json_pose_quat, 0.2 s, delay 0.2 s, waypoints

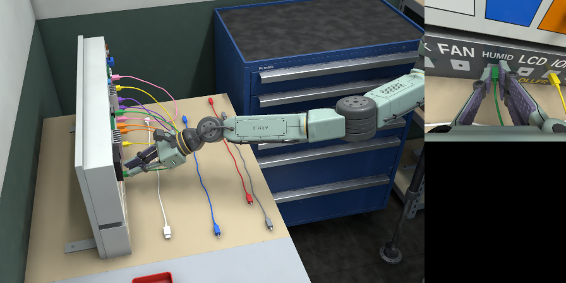R 1080 236 68, 89 11 -45, 21 -96 18, 12. Base. Camera 814 1185 914, 4 -78 -62, -100 -3 -3
{"arm": {"position": [1.080, 0.236, 0.068], "rotation": [0.022, 0.841, 0.138, 0.523], "gripper": 0.012}, "base": [0.000, 0.000, 0.000]}

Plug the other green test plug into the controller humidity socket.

{"arm": {"position": [1.079, 0.236, 0.068], "rotation": [0.026, 0.840, 0.140, 0.524], "gripper": 0.031}}
